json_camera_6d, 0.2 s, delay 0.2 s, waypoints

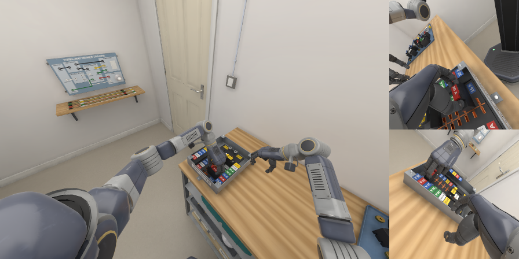R 323 180 635, 0 77 63, -69 -46 56, 53, tips 15 13 124, 24 81 125, 6 80 125, -10 40 66, -22 39 59. L 106 211 694, 1 78 63, -61 -49 62, 39, tips 16 -16 125, 24 -70 125, 6 -70 125, -10 -43 56, -22 -42 51. Base. Head 19 39. Camera 679, 0 -78 -63
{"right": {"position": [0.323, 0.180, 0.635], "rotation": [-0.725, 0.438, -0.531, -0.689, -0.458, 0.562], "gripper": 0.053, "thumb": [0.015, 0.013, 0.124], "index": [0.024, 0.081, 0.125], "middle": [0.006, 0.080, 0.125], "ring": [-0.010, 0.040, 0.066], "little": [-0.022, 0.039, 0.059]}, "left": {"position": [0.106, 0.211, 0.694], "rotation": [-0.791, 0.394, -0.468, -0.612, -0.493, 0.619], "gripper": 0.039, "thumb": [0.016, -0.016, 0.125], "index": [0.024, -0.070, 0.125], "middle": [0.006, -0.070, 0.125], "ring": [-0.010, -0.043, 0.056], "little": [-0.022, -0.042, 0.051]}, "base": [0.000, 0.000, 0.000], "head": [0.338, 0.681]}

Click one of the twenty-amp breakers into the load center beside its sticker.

{"right": {"position": [0.322, 0.181, 0.636], "rotation": [-0.725, 0.438, -0.532, -0.689, -0.458, 0.562], "gripper": 0.053, "thumb": [0.015, 0.012, 0.125], "index": [0.024, 0.080, 0.125], "middle": [0.006, 0.080, 0.125], "ring": [-0.010, 0.040, 0.066], "little": [-0.021, 0.039, 0.058]}, "left": {"position": [0.105, 0.224, 0.702], "rotation": [-0.792, 0.397, -0.465, -0.611, -0.495, 0.618], "gripper": 0.023, "thumb": [0.018, -0.050, 0.115], "index": [0.022, -0.055, 0.121], "middle": [0.006, -0.053, 0.120], "ring": [-0.010, -0.043, 0.057], "little": [-0.022, -0.041, 0.052]}, "base": [0.000, 0.000, 0.000], "head": [0.338, 0.681]}
